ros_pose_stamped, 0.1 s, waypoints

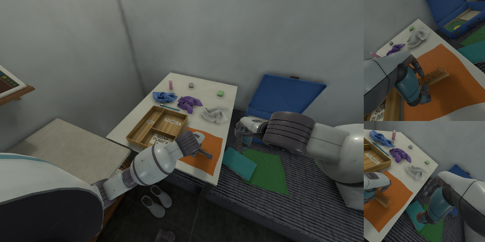R 538 -101 229, 0 0 -100, 99 17 0, 60, tips 21 18 153, 30 98 154, 6 98 154. L 530 80 41, -1 0 -100, -100 1 1, 17, tips 25 -32 134, 26 -82 135, 8 -55 81. Base. Head 22 49. Camera 173 29 689, 61 25 -75, 37 -93 0
right_pose: {position: {x: 0.5385, y: -0.1013, z: 0.2285}, orientation: {x: 0.644, y: 0.765, z: -0.002, w: 0.001}}
right_gripper: {position: 0.0600}
right_thumb: {thumb_x: 0.0215, thumb_y: 0.0177, thumb_z: 0.1530}
right_index: {index_x: 0.0298, index_y: 0.0979, index_z: 0.1545}
right_middle: {middle_x: 0.0059, middle_y: 0.0983, middle_z: 0.1543}
left_pose: {position: {x: 0.5296, y: 0.0804, z: 0.0411}, orientation: {x: 0.702, y: -0.712, z: -0.006, w: 0.004}}
left_gripper: {position: 0.0166}
left_thumb: {thumb_x: 0.0247, thumb_y: -0.0315, thumb_z: 0.1341}
left_index: {index_x: 0.0260, index_y: -0.0820, index_z: 0.1353}
left_middle: {middle_x: 0.0085, middle_y: -0.0551, middle_z: 0.0812}
base: {forward: 0.0000, left: 0.0000, turn_left: 0.000}
head: {pan: 0.383, tilt: 0.849}

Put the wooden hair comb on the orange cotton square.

right_pose: {position: {x: 0.5382, y: -0.1009, z: 0.2280}, orientation: {x: 0.647, y: 0.762, z: 0.001, w: 0.003}}
right_gripper: {position: 0.0596}
right_thumb: {thumb_x: 0.0214, thumb_y: 0.0168, thumb_z: 0.1531}
right_index: {index_x: 0.0297, index_y: 0.0983, index_z: 0.1546}
right_middle: {middle_x: 0.0059, middle_y: 0.0983, middle_z: 0.1540}
left_pose: {position: {x: 0.5292, y: 0.0782, z: 0.0262}, orientation: {x: 0.698, y: -0.717, z: -0.003, w: 0.003}}
left_gripper: {position: 0.0015}
left_thumb: {thumb_x: 0.0251, thumb_y: -0.0353, thumb_z: 0.1329}
left_index: {index_x: 0.0265, index_y: -0.0783, index_z: 0.1342}
left_middle: {middle_x: 0.0084, middle_y: -0.0541, middle_z: 0.0824}
base: {forward: -0.0008, left: 0.0001, turn_left: 0.000}
head: {pan: 0.398, tilt: 0.835}
